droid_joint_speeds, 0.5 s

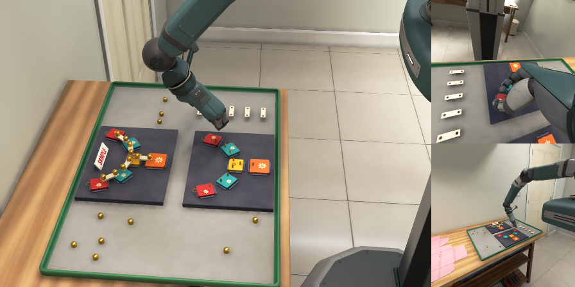R joints 0 80 60 72 -133, 542 -31 79, -7 -44 -90, -79 57 -22, 11, tips 16 27 124, 16 65 124, 6 43 74. Torso joints 875. Base. Camera 429 1045 945, 8 -75 -66, -100 -10 -1

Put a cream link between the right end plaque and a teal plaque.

[0.15, -0.43, 0.84, -1.06, 1.07, 1.00, -0.004, -0.026, 0.011, -0.005, 0.023, 0.013, 0.000, 0.002, 0.005, 0.000, 0.000, 0.000, 0.000]
